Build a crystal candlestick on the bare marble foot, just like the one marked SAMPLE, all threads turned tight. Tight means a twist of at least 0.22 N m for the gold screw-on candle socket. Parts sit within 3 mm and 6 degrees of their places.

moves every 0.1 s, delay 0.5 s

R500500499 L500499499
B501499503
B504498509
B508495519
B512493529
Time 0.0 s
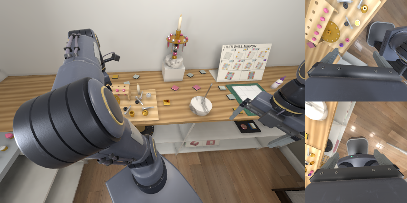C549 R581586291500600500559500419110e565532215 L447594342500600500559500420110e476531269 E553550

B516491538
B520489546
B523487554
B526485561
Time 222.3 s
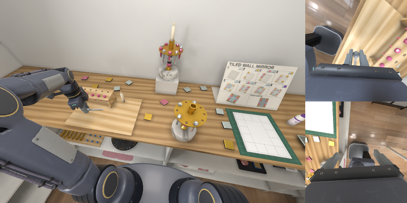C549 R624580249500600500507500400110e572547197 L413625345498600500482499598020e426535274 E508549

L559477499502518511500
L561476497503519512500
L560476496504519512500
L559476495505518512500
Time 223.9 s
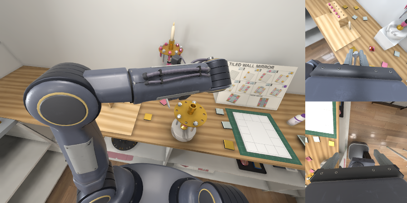C549 R624580249500600500507500400110e572547197 L522580336456566561582500558020e469534283 E508549

L547516492513515504500
L538527494511512503500
L522529497506507502500e518511500
L508523499502503500500
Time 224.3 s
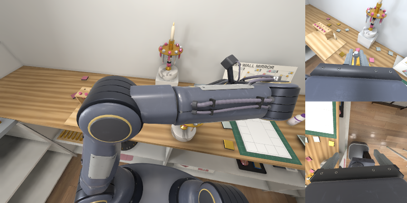C549 R624580249500600500507500400110e572547197 L545572332467548581593500538020e487539278 E508549

L501513501
L500504500500501500500
L499500500
hold
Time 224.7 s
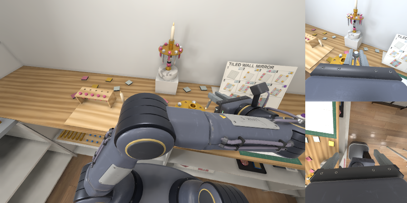C549 R624580249500600500507500400110e572547197 L562583329480533592598501521020e497544275 E508549

hold
hold
L498500500
L497500500
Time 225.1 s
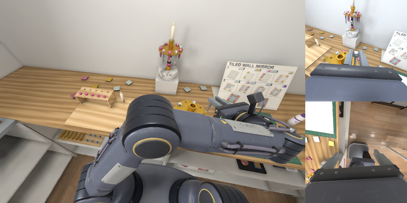C549 R624580249500600500507500400110e572547197 L563585329481533593598500520020e498545275 E508549

hold
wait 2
L499501500
L498503500
L498504500
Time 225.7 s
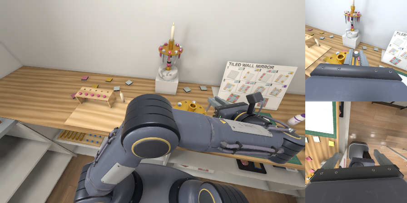C549 R624580249500600500507500400110e572547197 L562585329481533593598500520020e498544275 E508549

L498505500
L499506500
L499505500500500501500
L498505499
L498505499
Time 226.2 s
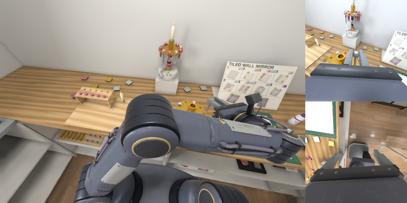C549 R624580249500600500507500400110e572547197 L562586329481533593598500520020e498545275 E508549

L499505500
L499505500
hold
hold
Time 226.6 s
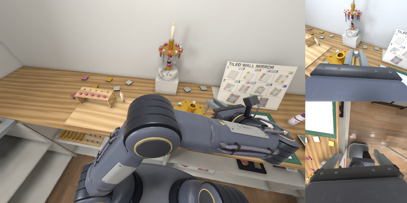C549 R624580249500600500507500400110e572547197 L562589329481533593598501520020e499545275 E508549

hold
L499508500
L499517500
L499527500
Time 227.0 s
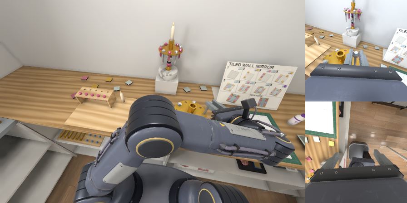C549 R624580249500600500507500400110e572547197 L562591329481532593598501520020e499545275 E508549

L499532500
L498529500
L499522500
L499516500
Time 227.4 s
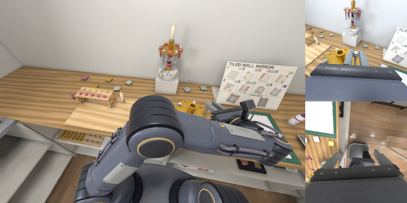C549 R624580249500600500507500400110e572547197 L562595329481532593598501520020e500546276 E508549

L499509500
L498504500
hold
hold
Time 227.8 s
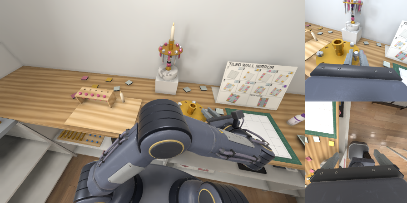C549 R624580249500600500507500400110e572547197 L562607329481532593598501520020e505550276 E508549

hold
L499499500500500500510
hold
hold
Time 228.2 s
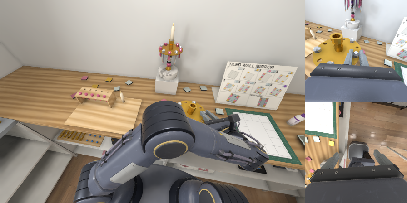C549 R624580249500600500507500400110e572547197 L562610329481533593598501520020e506550276 E508549

hold
hold
hold
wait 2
L499488499
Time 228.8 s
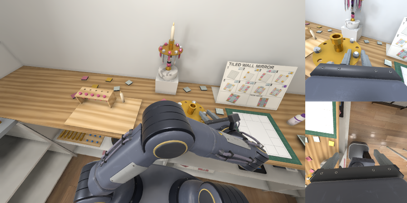C549 R624580249500600500507500400110e572547197 L562610329481533593598501520030e506550276 E508549

L499476499
L498463500e488491500
L497457500500499500500e486490500
L490463503498497499500
L479477507496495499500
L462494513493490498500
L449508517489486496500
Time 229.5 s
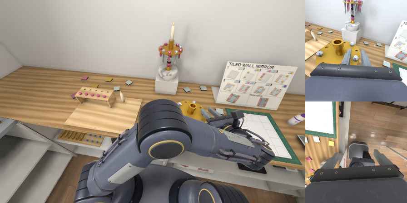C549 R624580249500600500507500400110e572547197 L562600329481533593598501520030e502548276 E508549

L439513520487483495500
L436515521487482494500
L435515521487481493500
L436515520487482492500
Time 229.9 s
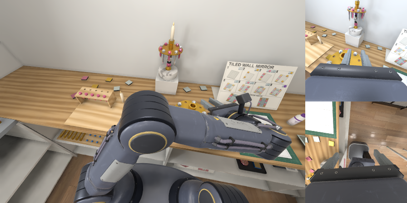C549 R624580249500600500507500400110e572547197 L553590332474539589596501528030e494543278 E508549

L436515520487482491500
L437514520488482490500e460496513
L437514520489482489500e459498511
L437514520490482489500
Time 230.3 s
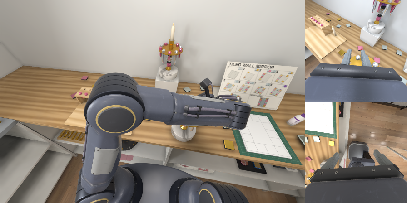C549 R624580249500600500507500400110e572547197 L527596341457557570586501552030e479538285 E508549

L438514520491482489500
L439514520491482488500
L439514520492482487500
L441513520494482486500
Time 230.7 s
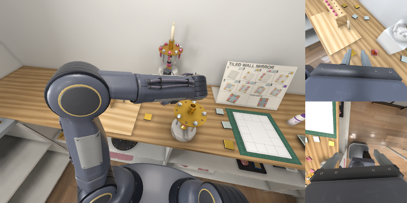C549 R624580249500600500507500400110e572547197 L500603350452575546569500572030e461536290 E508549

L441513521495482486500
L441513522495482486500
L441513522496482486500
L441513522498482485500
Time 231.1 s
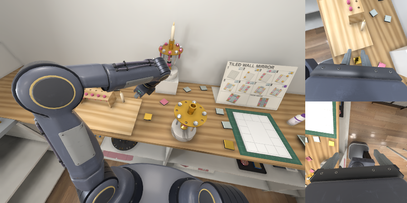C549 R624580249500600500507500400110e572547197 L473609359457588522547501588030e447536292 E508549

L443512522499483485500
L442512523499483486500
L449514521500485488500
L460516516501488490500
